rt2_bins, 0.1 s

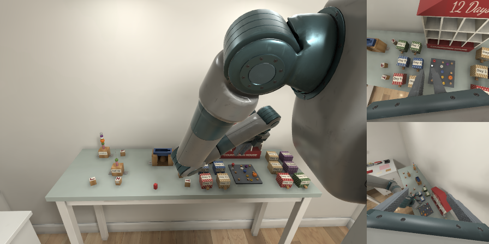R 541 -34 598, 23 72 -65, 91 -40 -13, 128. L 504 132 157, 38 21 -90, 45 -89 -2, 23. Base. Camera -265 318 662, 90 11 -43, 13 -99 4

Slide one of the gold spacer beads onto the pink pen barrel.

0 128 128 128 128 128 128 0 130 118 116 128 130 126 209 128 128 128
